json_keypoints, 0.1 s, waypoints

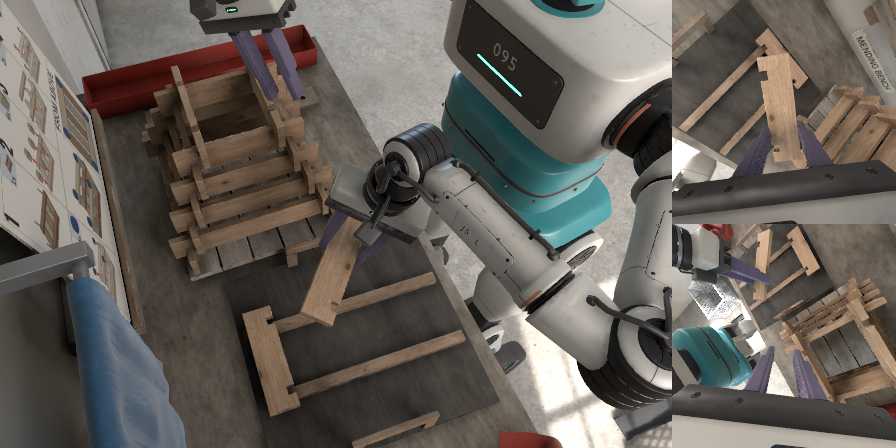R 419 -165 1130, -22 25 -94, 62 -71 -33, 34. L 435 52 993, 22 -23 -95, 64 -70 32, 49. Base. Camera 658 411 1709, -27 -47 -84, -87 49 1
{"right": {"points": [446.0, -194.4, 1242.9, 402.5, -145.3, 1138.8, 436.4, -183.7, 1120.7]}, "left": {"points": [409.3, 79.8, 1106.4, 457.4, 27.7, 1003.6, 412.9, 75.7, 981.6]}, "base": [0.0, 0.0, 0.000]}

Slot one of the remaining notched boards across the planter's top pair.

{"right": {"points": [445.3, -188.0, 1237.9, 408.7, -120.8, 1141.5, 432.5, -163.6, 1118.0]}, "left": {"points": [401.2, 78.5, 1131.5, 438.7, 11.1, 1035.0, 411.9, 57.6, 1010.2]}, "base": [-0.5, 0.0, 0.000]}
